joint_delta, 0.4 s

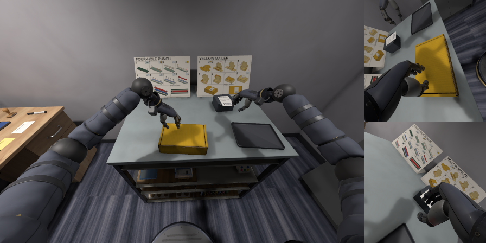R joints 54 53 -40 82 79 -53 -15, 668 -329 998, 24 14 -96, 85 46 27, 30, tips 15 24 125, 21 70 126, 4 69 126, -13 70 121, -27 72 110. L joints 64 25 -53 93 73 -90 -15, 536 59 983, -6 19 -98, -31 93 20, 38, tips 16 -53 119, 21 -107 124, 4 -106 125, -13 -107 121, -28 -105 102. Torso joints 694. Base. Head -2 44. Camera 133 -4 1410, 72 -2 -70, -3 -100 0

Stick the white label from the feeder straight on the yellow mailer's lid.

R343487557601103708878501t500500500i500500500m500500500r500500501l500500500 L543452484363548471300499t501499499i500500500m500501500r500501500l500500501 B500500500
